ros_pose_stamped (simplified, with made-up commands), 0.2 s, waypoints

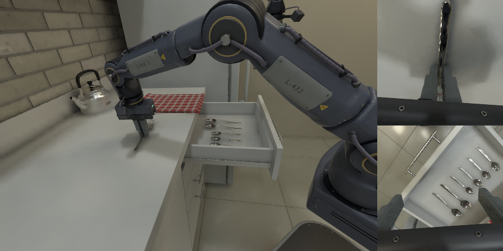R 446 21 331, 0 0 -100, -1 100 0, 110. L 566 492 166, 13 -11 -99, 65 76 0, 7. Camera 21 639 477, 75 -45 -48, -55 -83 -8
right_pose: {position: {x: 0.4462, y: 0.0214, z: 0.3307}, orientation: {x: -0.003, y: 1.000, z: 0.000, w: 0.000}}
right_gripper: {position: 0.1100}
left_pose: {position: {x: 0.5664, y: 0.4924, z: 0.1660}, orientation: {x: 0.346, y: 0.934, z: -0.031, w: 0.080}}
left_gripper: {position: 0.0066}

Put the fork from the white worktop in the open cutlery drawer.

right_pose: {position: {x: 0.4482, y: 0.0019, z: 0.3191}, orientation: {x: -0.025, y: 0.999, z: 0.008, w: 0.026}}
right_gripper: {position: 0.0700}
left_pose: {position: {x: 0.5663, y: 0.4777, z: 0.1919}, orientation: {x: 0.334, y: 0.939, z: -0.029, w: 0.082}}
left_gripper: {position: 0.0004}
